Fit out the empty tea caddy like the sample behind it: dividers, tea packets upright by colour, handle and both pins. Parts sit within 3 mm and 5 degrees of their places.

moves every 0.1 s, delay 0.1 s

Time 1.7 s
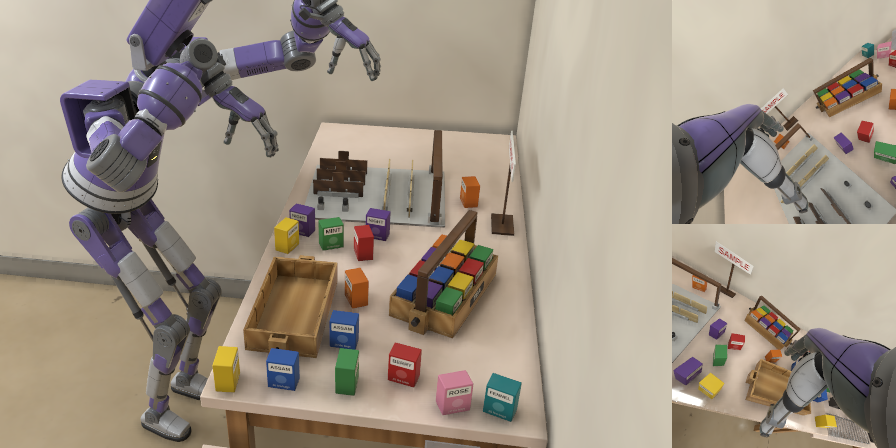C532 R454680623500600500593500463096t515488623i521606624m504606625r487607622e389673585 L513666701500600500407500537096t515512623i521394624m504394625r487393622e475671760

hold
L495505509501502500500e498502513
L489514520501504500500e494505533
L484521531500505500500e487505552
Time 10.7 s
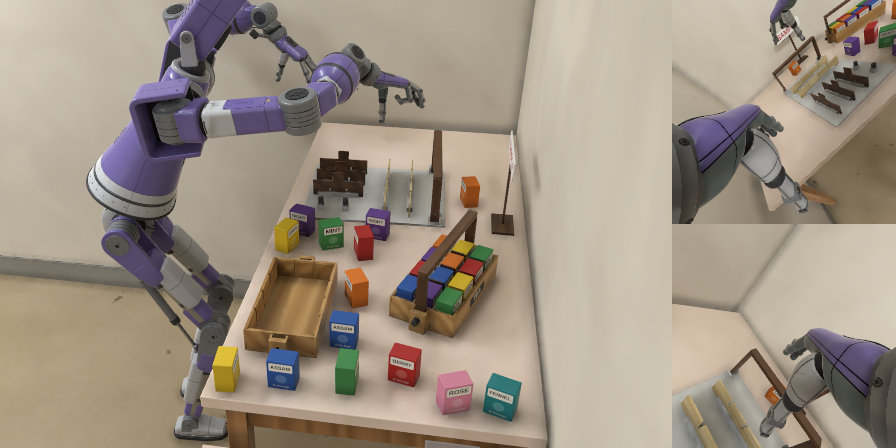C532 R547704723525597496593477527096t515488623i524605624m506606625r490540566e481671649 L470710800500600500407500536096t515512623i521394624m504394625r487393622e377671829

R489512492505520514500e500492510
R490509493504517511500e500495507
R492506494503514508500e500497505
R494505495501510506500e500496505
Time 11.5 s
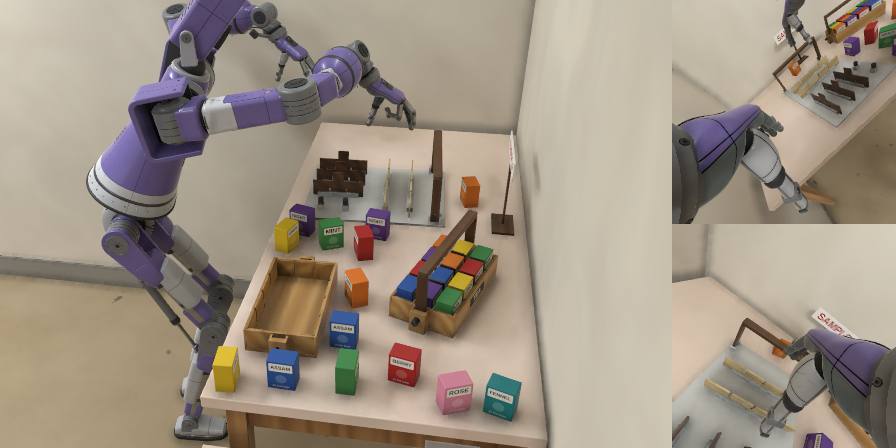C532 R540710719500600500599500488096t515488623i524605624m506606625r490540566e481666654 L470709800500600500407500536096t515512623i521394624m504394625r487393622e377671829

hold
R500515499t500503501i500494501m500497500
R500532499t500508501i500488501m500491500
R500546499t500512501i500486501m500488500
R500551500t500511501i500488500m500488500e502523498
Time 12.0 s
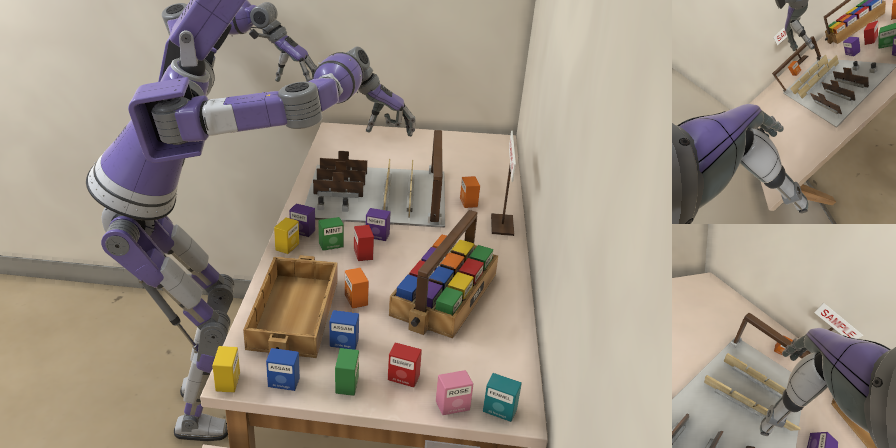C532 R540717719500600500599500488095t515491624i524599625m506603625r490540566e482670653 L470709800500600500407500536096t515512623i521394624m504394625r487393622e377671829

R499554500t500511500i500489500m500488500e502525500
R500552500t500512500i500489500m500488500e501526501
R500542500t500511500i500489500m500488500e500522502
R500531500t500511500i500490500m500488500e500516503
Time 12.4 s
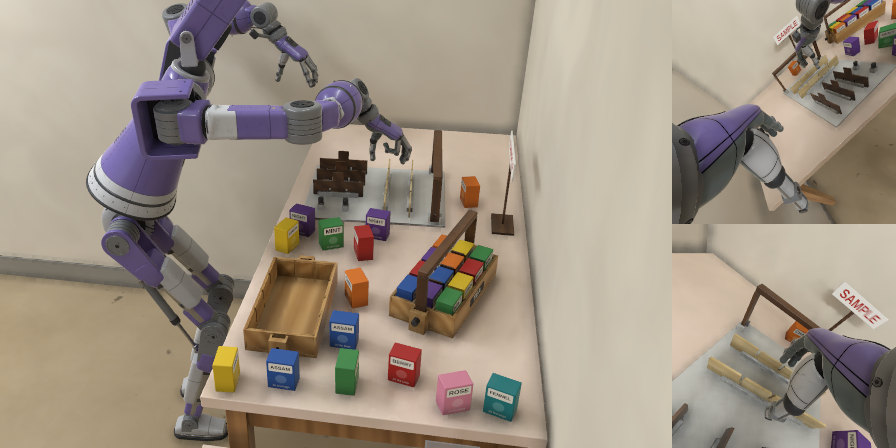C532 R540739718500600500599500488065t515505625i524584626m506587625r490540566e483681653 L470710800500600500407500536096t515512623i521394624m504394625r487393622e377671829

R500516500t500510500i500495500m500490500
R500506500t500508500i500496500m500495500
Rt500503500m500497500
Rt500499500i500499500m500499500
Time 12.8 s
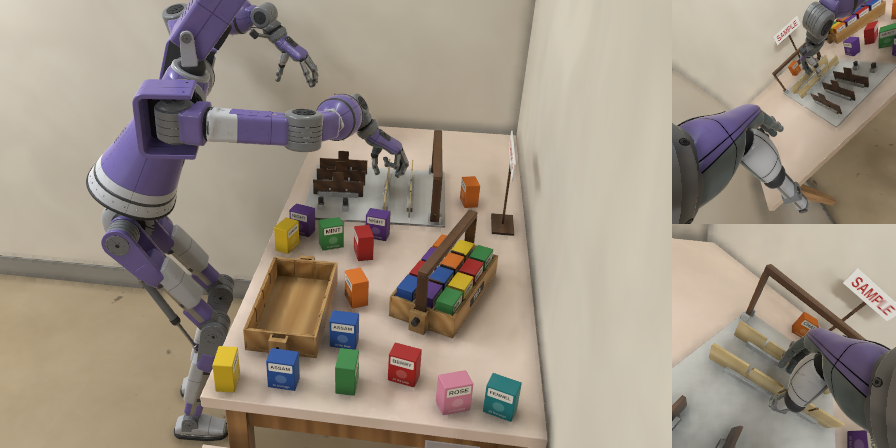C532 R540747718500600500599500488042t515518625i524575626m506575625r490540566e483686654 L470709800500600500407500536096t515512623i521394624m504394625r487393622e377671829

R500501500t500506499i500495499m500495499r500500499
R499507501t500505500i500494500m500495500
R499513501t500510500i500489500m500491500
R499515501i500495500m500495500
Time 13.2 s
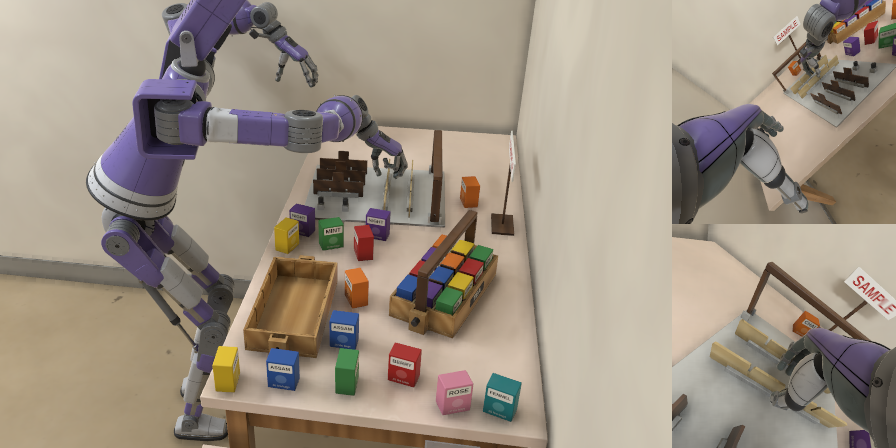C532 R540750719500600500599500488032t515523624i524569625m506570625r490540566e483686654 L470709800500600500407500536096t515512623i521394624m504394625r487393622e377671829

R500513500t501516496i499493498m500493498r500500499
R500509500501499500500t500501500i500498500m500498500r500500501
Rt500502500i500498500m500496500r500500501
R500501500500500500500t500508498i499496499m500496499r500500499
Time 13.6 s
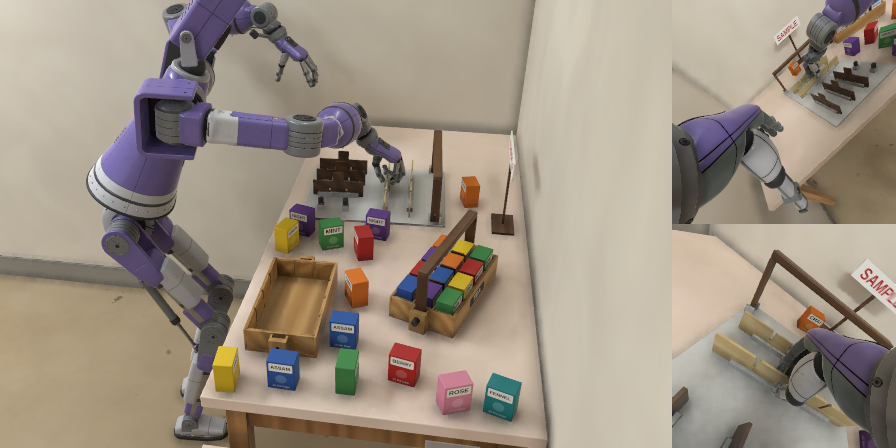C532 R540754719500600501599500489017t515531624i524562625m506563625r490540566e482690654 L470709800500600500407500536096t515512623i521394624m504394625r487393622e377671829

Rt500499500i500499500m500499500r501500500
Rt500504499i500498500m500498500r500500499
Rt501512496i499493498m500493498r500500498
Rt500503502i498493500m498493501r500500501
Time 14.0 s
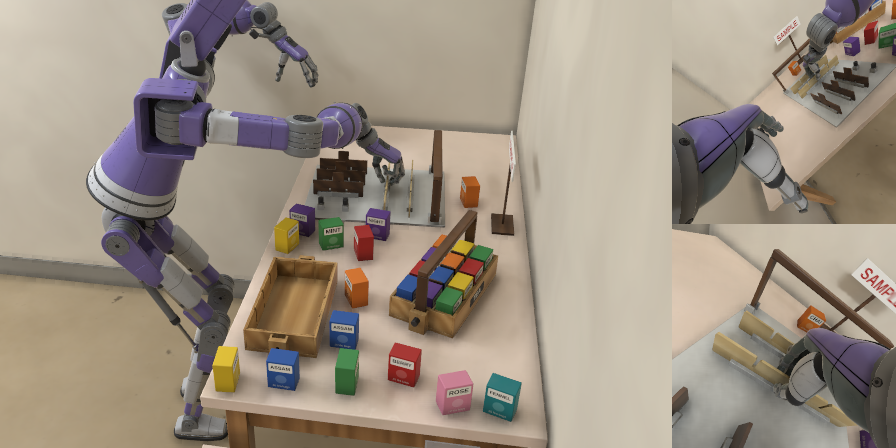C532 R540754719500600501599500488010t516535623i523560625m506561624r490540565e482690655 L470709800500600500407500536096t515512623i521394624m504394625r487393622e377671829

Rt501506501i498493499
Rt500505502i498493499m498495501
Rt501510499i498493499m498495501
Rt501513497i498493499m499495500
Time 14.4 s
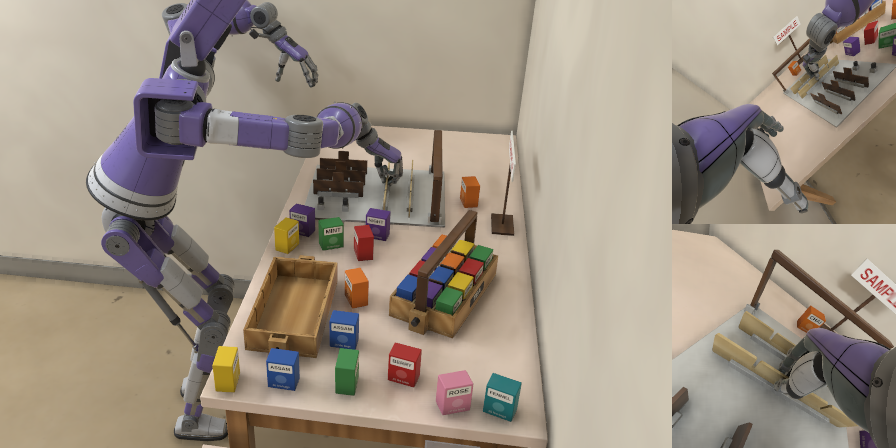C532 R540754719500600501599500488000t516539625i521555625m504555626r490540566e482690655 L470709800500600500407500536096t515512623i521394624m504394625r487393622e377671829

Rt502517495i498492498m500495499
Rt502519492i499489496m502495497
Rt502515493i501490496m503497497
hold
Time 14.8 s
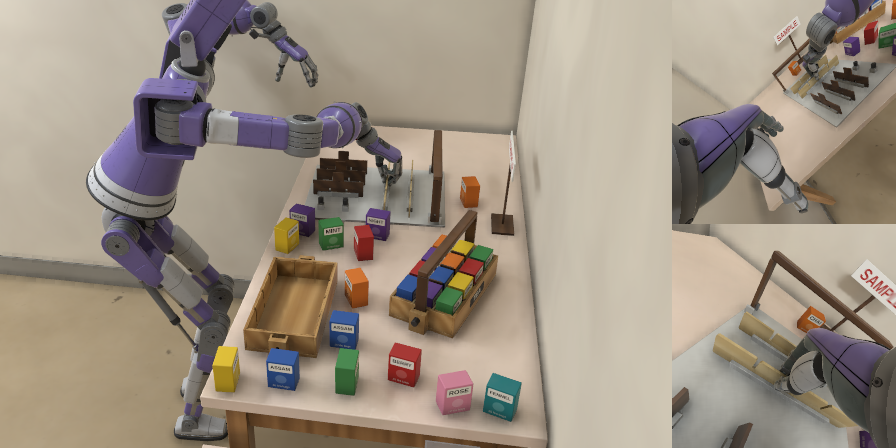C532 R540754719500600501599500489000t515541625i519555626m503555627r490540566e482690655 L470709800500600500407500536096t515512623i521394624m504394625r487393622e377671829

hold
Rt499504498i500498498m499499498
Rt499507497i500499499m498498498
Rt499509496m498498498
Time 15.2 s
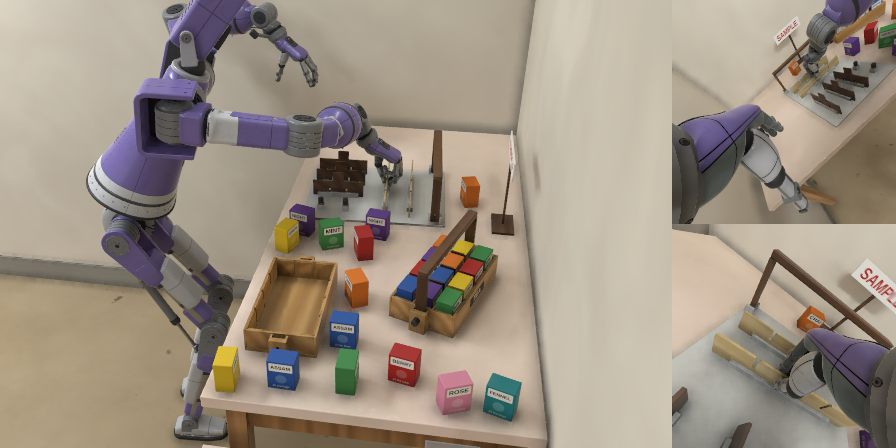C532 R540754719500600501599500488000t516540624i521555625m504555626r490540566e482690654 L470709800500600500407500536096t515512623i521394624m504394625r487393622e377671829

R500498500t500512494i499495497m498496497
R499487499t501514494i499492496m500495497
R498474496t502516494i499489495m501493498
R495465487e500478484
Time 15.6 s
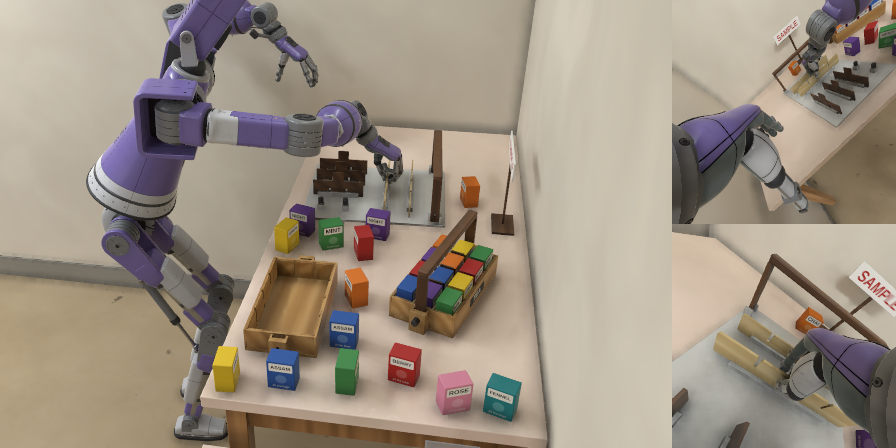C532 R540751718500600501599500489000t515541623i521555624m502556625r490540566e482689654 L470709800500600500407500536096t515512623i521394624m504394625r487393622e377671829

R491462475500501500500e497475471
R486466464e493478461
R482475456500501501500t500503499i500495499m502499499e488484453
R481482452500501501500t500504499i500493499m503498499e484488452
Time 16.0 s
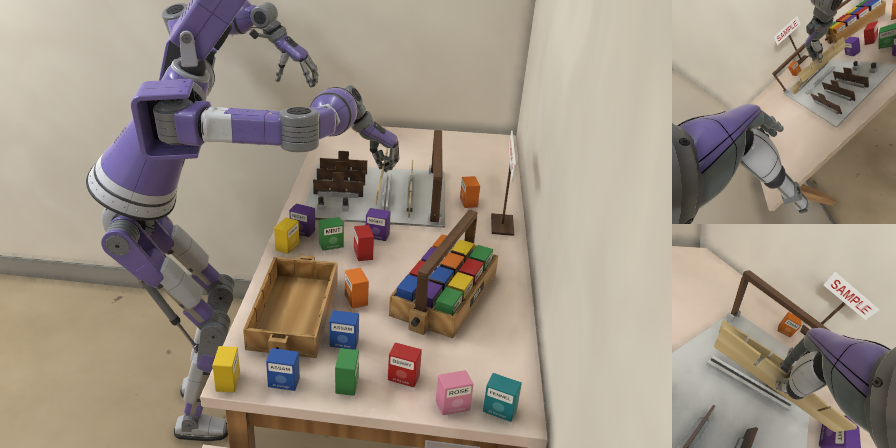C532 R535736707500600501599500488000t515541623i521556625m502555626r490540566e481680642 L470709800500600500407500536096t515512623i521394624m504394625r487393622e377671829

R480486449500501501500t500506499m502497498e479492449
R480489449500501501500t501509498i499492498m502495497e475495450
R480493448500501501500t501513497i499490497m501494497e472497453
R479495448500502501500t502516494i498488495m500493497e468498454
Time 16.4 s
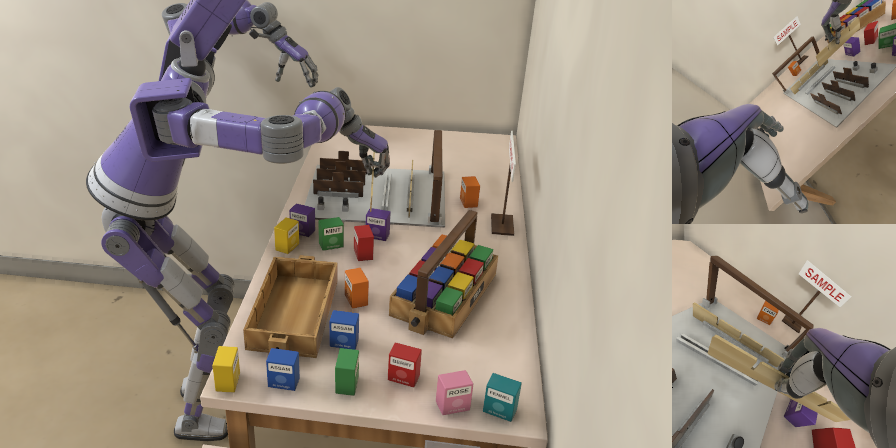C532 R527731685500600501599500486000t515540625i521554626m506555625r490540566e473676621 L470710800500600500407500536096t515512623i521394624m504394625r487393622e377671829

R479496448e465500457
R479497449500501500500e460502458
R479498447t501506496i502501499m498500500e456503461
R480498448500501500500t502509495i503503500m498500500e453503464
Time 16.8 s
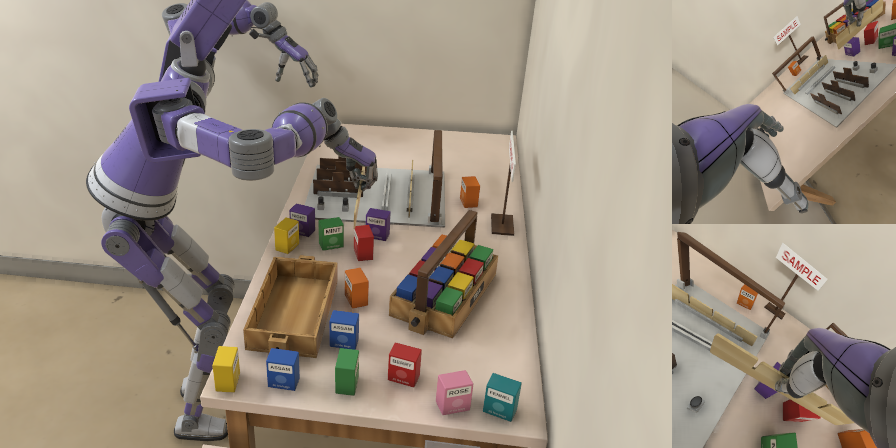C532 R517729660501600502599500484000t514540624i520554625m505555625r490540566e452676598 L470709800500600500407500536096t515512623i521394624m504394625r487393622e377671829

R479500448t502512493i503503500m498500500e451505469
R479501449500501501500t503514494i502497498m498498500
R480501449t502514495i499490496m500496499
R479502448500501501500t502512497i498486495m501493497
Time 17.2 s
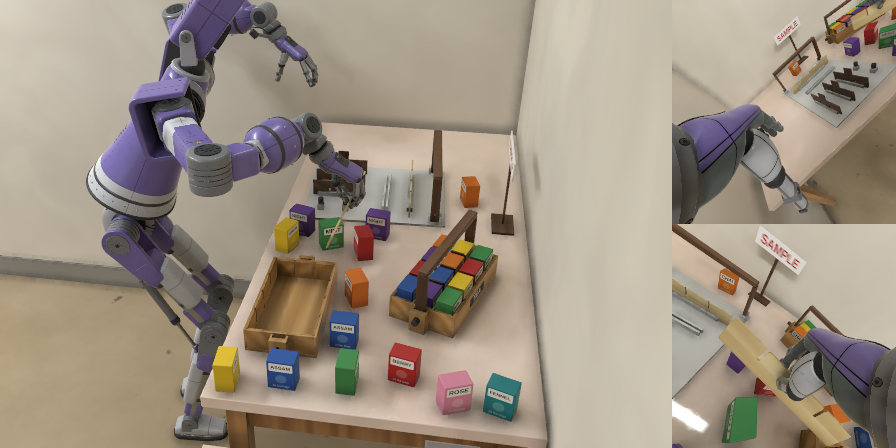C532 R509729640500600502599500483000t516544621i524559626m502557627r490540566e436678588 L470709800500600500407500536096t515512623i521394624m504394625r487393622e377671829

R480501449
R480502449500502500500
R480503448t502513495
R479504448i498489496e454508498
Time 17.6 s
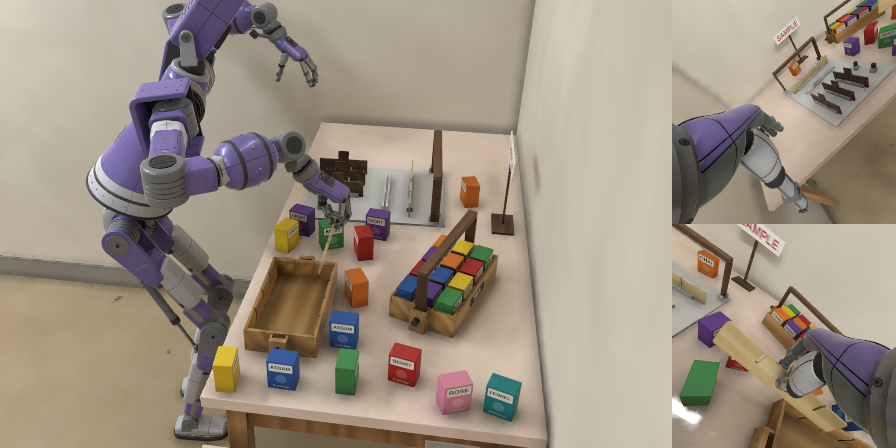C532 R500730618500600502598500481000t516543623i523557625m502557627r490540566e414681582 L470709800500600500407500536096t515512623i521394624m504394625r487393622e377671829

R479505448500501500500e458508500
R480505449e463507502
R480506450501501500500t502514495e468506504
R481510453e474505504
